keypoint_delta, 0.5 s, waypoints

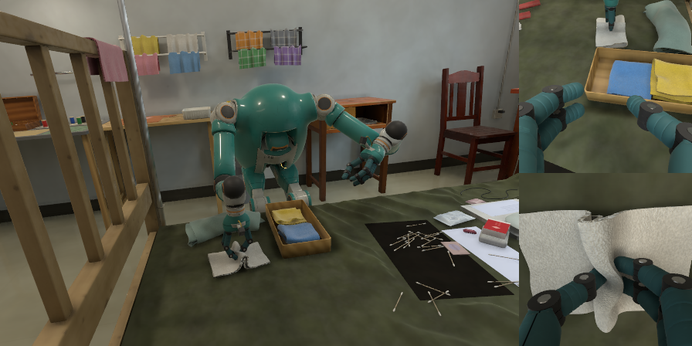R -105 562 841, -2 100 -2, -94 -2 -34, 6, tips 0 -7 146, 12 16 147, -12 17 147. L 295 364 960, -75 61 -28, -29 8 95, 42, tips 0 30 146, 12 -29 147, -12 -29 147. Base. Camera 597, -2 32 95, 100 6 0

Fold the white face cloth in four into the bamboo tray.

R496430508502500484514500484t500512494i500491497m500490497 L499500500499501503502500495t500500500i500500500m500500500
